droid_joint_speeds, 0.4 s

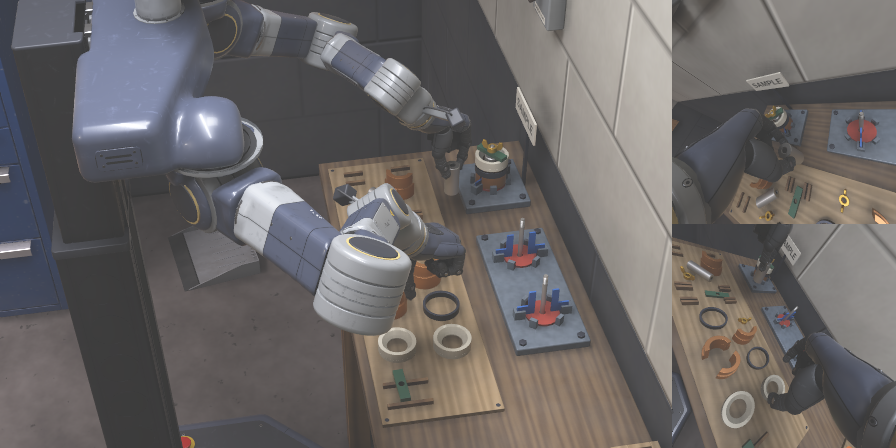R joints 57 95 -119 128 40 -39 62, 376 -127 122, -1 1 -100, 82 57 0, 36, tips 15 12 124, 14 82 126, 7 44 74, -10 40 66, -21 39 59. L joints 30 60 -85 108 24 -110 102, 471 120 141, 5 -7 -100, -78 -62 0, 8, tips 15 -31 124, 15 -64 125, 6 -44 65, -10 -41 58, -21 -40 53. Torso joints 608. Base. Camera 112 -1357 1299, 8 76 -64, 99 -14 -5

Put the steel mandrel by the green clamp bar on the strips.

[0.00, 0.00, 0.00, 0.00, 0.00, 0.00, 0.00, 0.63, 0.000, 0.000, 0.000, 0.000, 0.000, 0.000, 0.000, 0.000, 0.000, 0.000, 0.000, 0.000, 0.000, 0.000, 0.000, -0.72, 0.28, 0.35, -0.81, 0.15, 0.09, -0.02, 1.00, 0.000, 0.000, 0.000, 0.000, 0.000, 0.000, 0.000, -0.003, -0.001, -0.002, -0.002, -0.003, 0.000, 0.000, 0.000, 0.000, 0.000, 0.000, 0.000]
